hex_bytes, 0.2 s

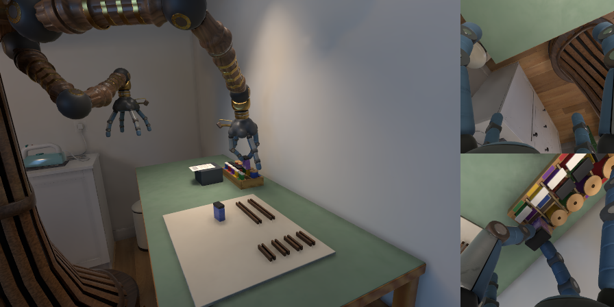R 53 267 1034, 5 98 19, 92 -11 36, 18, tips 0 -18 179, 129 0 171, 0 20 179, -125 0 173. L -549 157 1277, 0 100 0, 70 0 -71, 195, tips 0 110 179, 110 0 179, 0 -110 179, -110 0 179. Base. Camera 409, -1 24 97, 100 5 0

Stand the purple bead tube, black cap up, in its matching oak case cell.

7FB7F7839800800800FAE8008008008008008008008008008008008007FB8027FE800800800000800800800800800800800800800800800800800800800
